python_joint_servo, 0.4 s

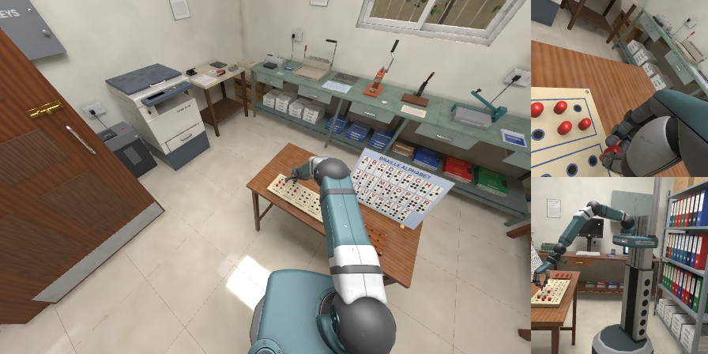R joints -13 73 71 -2 0, 725 163 82, 0 0 -100, 98 21 0, 7, tips 15 35 124, 22 56 125, 4 58 125. Torso joints 795. Base. Camera 15 190 962, 62 14 -78, 22 -98 0
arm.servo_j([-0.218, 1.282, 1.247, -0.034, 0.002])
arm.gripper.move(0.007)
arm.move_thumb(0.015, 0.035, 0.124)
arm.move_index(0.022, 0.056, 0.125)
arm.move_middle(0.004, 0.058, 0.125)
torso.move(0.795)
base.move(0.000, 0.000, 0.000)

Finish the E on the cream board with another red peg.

arm.servo_j([-0.219, 1.295, 1.236, -0.037, 0.004])
arm.gripper.move(0.000)
arm.move_thumb(0.016, 0.047, 0.120)
arm.move_index(0.021, 0.048, 0.122)
arm.move_middle(0.005, 0.053, 0.123)
base.move(0.000, 0.000, -0.001)
